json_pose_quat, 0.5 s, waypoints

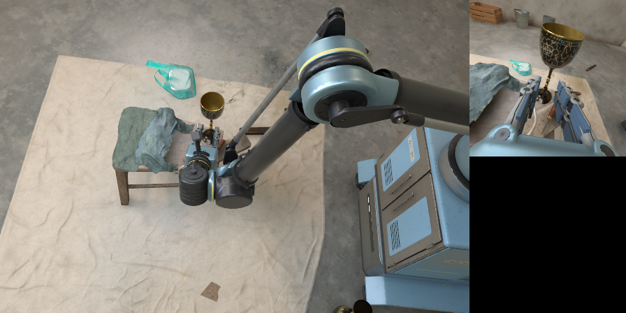R 951 -128 413, -4 -89 -46, -100 5 0, 36. Camera 899 480 1436, -3 -47 -88, -99 -9 8
{"arm": {"position": [0.951, -0.128, 0.413], "rotation": [0.374, 0.589, -0.620, 0.358], "gripper": 0.036}}

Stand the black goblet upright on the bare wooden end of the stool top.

{"arm": {"position": [0.952, -0.075, 0.430], "rotation": [0.375, 0.589, -0.620, 0.358]}}
